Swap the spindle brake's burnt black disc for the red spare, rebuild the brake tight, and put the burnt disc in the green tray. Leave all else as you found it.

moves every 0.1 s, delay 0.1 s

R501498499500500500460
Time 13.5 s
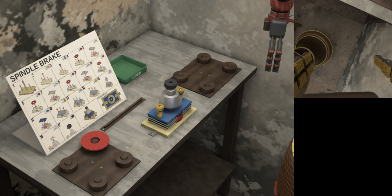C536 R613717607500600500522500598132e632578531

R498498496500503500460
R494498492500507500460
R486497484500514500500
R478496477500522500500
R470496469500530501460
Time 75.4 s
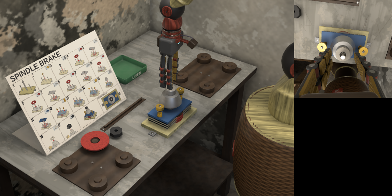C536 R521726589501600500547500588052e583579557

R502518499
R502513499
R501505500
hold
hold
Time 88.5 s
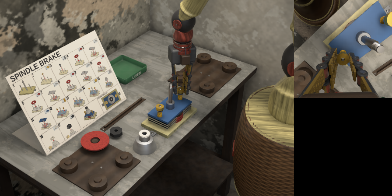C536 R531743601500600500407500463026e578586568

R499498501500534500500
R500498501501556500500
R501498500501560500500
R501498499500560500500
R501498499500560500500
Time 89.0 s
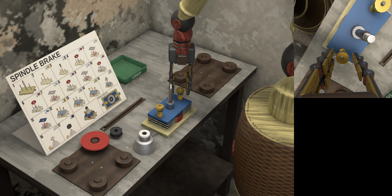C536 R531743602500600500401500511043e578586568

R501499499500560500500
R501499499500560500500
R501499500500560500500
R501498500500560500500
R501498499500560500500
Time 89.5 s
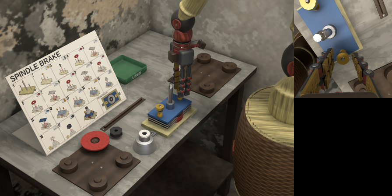C536 R531743602501600500465500594043e578586568

R501498499500560500500
R501499499500560500500
R501499500500560500500
R501499500500560500500
R501498500500560500500
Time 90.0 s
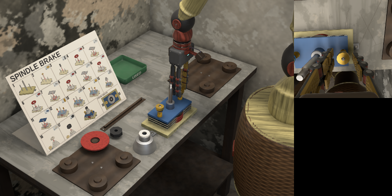C536 R531743602501600500569500573043e578586568

R501498499500560500500
R501498499500560500500
R501499499500560500500
R501499499500560500500
R501499499501560500500
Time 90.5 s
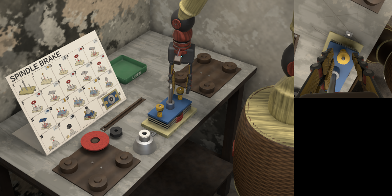C536 R531743602501600500596499471043e578586568

R501498500501560500500
R501498499500560500500
R501498499500560501474
R501499499500560500500
R501499500500556500500
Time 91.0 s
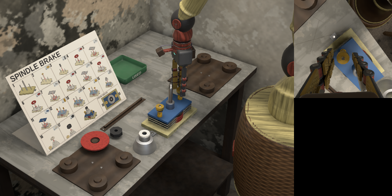C536 R531743602500600500516500401043e578586568

R500499500500535500500
R500498499500513500500
R501498499
hold
hold
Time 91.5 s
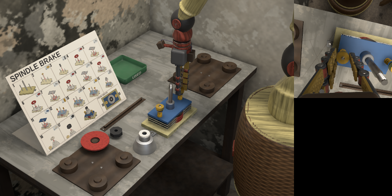C536 R531743602501600499463500407029e578586568

hold
hold
R501498500501475500500
R501498500501451500500
R500498500500441500500
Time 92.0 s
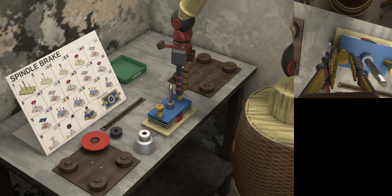C536 R531743602501600500476500403027e578586568

R500498500500440500500
R500498500500440501500
R500498500500440501500
R500498500500440500500
R500498500500440500500
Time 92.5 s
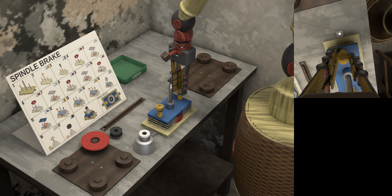C536 R531743602500600500582500443027e578586568

R500498500500440500500
R500498500500440500500
R500498500500440500500
R500498500500440500500
R500498500500440500500
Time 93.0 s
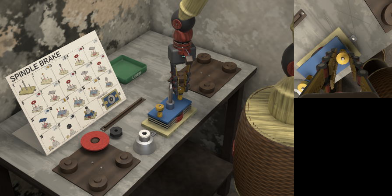C536 R531743602501600500592499539027e578586568

R500498500500440500500
R500498499500440500500
R500498499500440500500
R500498499500440500500
R500498499500440500500
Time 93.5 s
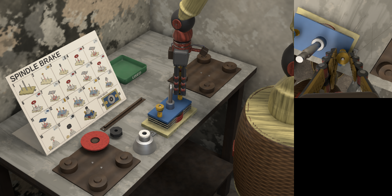C536 R531743602501600500506500600027e578586568

R500498499500440500500
R500498499500440500500
R500498499500440500500
R501498499500440500500
R501498500499440500500
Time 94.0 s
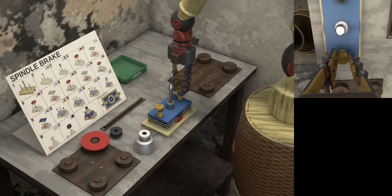C536 R531743602501600500414501550027e578586568

R501498500499440500516
R501498500500440500500
R501498500500448500500
R500498500500489500500
R501498499500533500500
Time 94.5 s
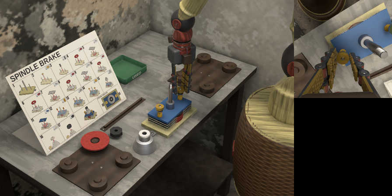C536 R531743602501600500414501449034e578586568

R501499499500556500500
R501499499500560500500
R501499499500560500500
R501498500501560500500
R501498500501560500500
